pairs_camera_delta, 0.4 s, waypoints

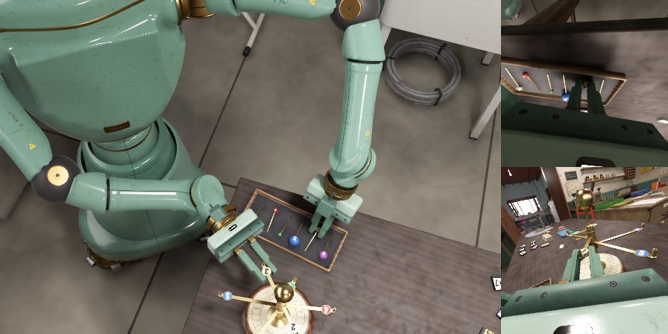R 31 207 1109, 63 71 -32, -78 55 -31, 17. L 150 138 1252, -25 74 62, 83 50 -26, 12. Camera 1185, 2 -47 -88

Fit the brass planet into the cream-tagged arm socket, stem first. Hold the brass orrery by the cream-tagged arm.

R: position x=+0 y=+0 z=-1 rotation rx=+0.0 ry=+0.1 rz=+0.1 grip=-17 | L: position x=+0 y=-4 z=-7 rotation rx=+0.0 ry=+0.1 rz=+0.0 grip=-12
